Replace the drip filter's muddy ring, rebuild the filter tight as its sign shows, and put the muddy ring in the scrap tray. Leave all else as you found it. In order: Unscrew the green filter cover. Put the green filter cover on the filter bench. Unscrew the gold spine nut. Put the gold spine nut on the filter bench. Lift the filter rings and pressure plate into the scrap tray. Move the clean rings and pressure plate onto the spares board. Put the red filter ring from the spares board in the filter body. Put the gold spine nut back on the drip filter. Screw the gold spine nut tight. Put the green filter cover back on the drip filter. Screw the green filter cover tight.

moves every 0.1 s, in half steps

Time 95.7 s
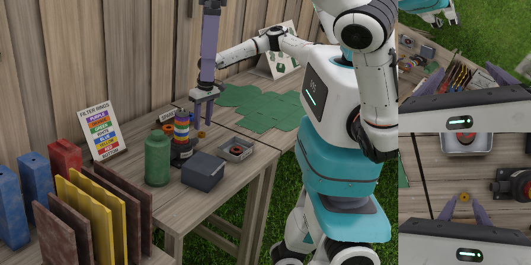C529 R512698605500600500425500434050e580606625 L505570430500600500500500400128e568538411

R500510500
R500522500
R500536502
R500544502
R500538500
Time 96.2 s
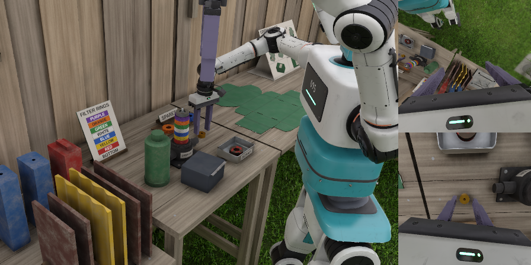C529 R512705605500600500425500434050e578608624 L505570430500600500500500400128e568538411

R500528500
R500514500
hold
hold
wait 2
R500500500500498500460
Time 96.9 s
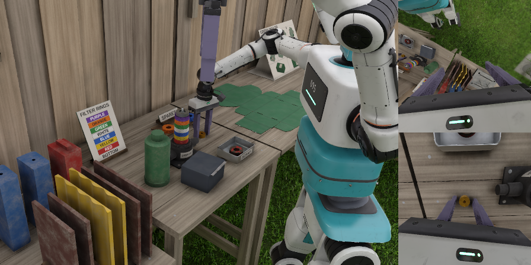C529 R512709605500600500425500434050e577609623 L505570430500600500500500400128e568538411

R500500500500496500460
R500500500500498500460
hold
hold
R500500500500500500468
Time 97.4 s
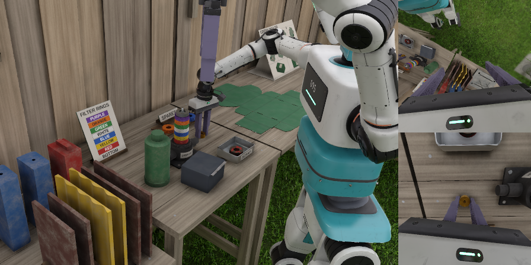C529 R512709605500600500426500433032e577609623 L505570430500600500500500400128e568538411

hold
hold
R500486500500498500500
R500466500500496500500
R500438500500486500500
R500416500500474500500
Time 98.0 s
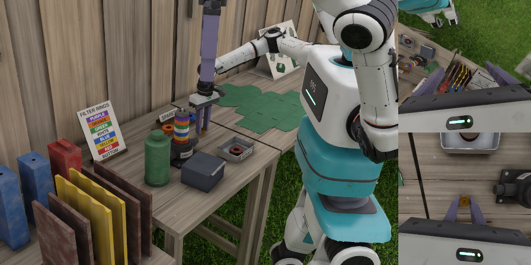C529 R512702605500600500430500429031e580607624 L505570430500600500500500400128e568538411

R500402500500468498500
R500398500500466498500
R500396500500464500500
R500396500500462500500
R497396494500462498500e498478498
